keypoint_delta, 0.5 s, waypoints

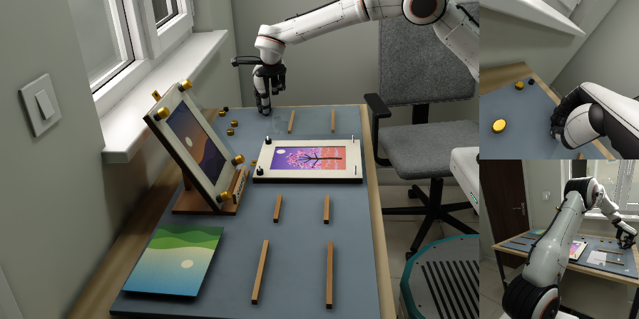R 24 598 1487, 0 100 -1, -9 1 100, 6, tips 21 52 176, 34 80 179, 9 78 178, -14 57 89, -30 56 80. Base. Camera 632, -5 47 88, 99 10 0

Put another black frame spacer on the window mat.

R500485499500500506501500494t501509497i498493498m500495498r500501493l500502494 B500500500
